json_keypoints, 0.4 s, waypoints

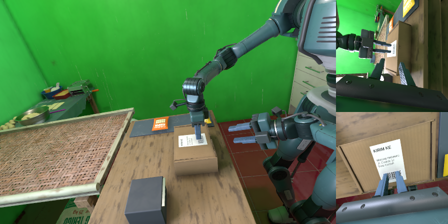R 510 -6 97, 3 0 -100, -1 -100 0, 20. L 385 69 129, 82 -46 -33, -29 16 -94, 40. Base. Camera 543 585 531, 10 -88 -46, -98 -2 -18
{"right": {"points": [505.9, -5.7, 217.0, 510.0, 14.6, 97.1, 509.5, -25.7, 97.0]}, "left": {"points": [285.9, 124.0, 168.6, 375.8, 73.4, 100.3, 393.4, 63.9, 156.8]}, "base": [0.0, 0.0, 0.000]}

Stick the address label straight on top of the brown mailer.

{"right": {"points": [493.8, -4.7, 199.0, 497.9, 16.3, 79.2, 497.5, -24.0, 78.9]}, "left": {"points": [286.3, 124.8, 167.5, 376.2, 74.4, 99.1, 393.8, 64.8, 155.7]}, "base": [0.1, 0.0, 0.000]}
